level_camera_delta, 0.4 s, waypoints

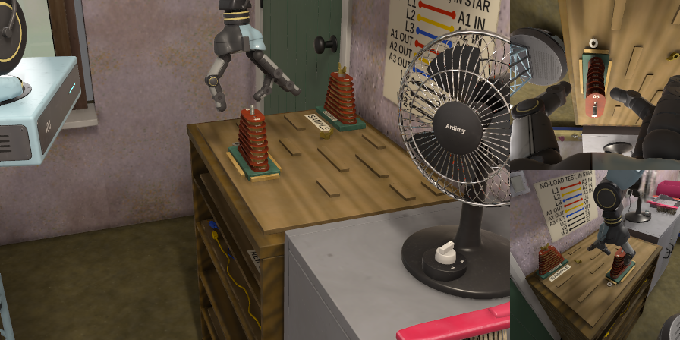R -34 488 1446, 6 99 -14, 95 -2 31, 68, tips 0 -55 176, 30 123 159, 0 36 165, -30 123 159. Camera 642, -1 42 91, 100 1 0

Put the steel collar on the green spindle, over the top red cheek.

R490528524494500497473t500517484i500502499m500490495r500502499
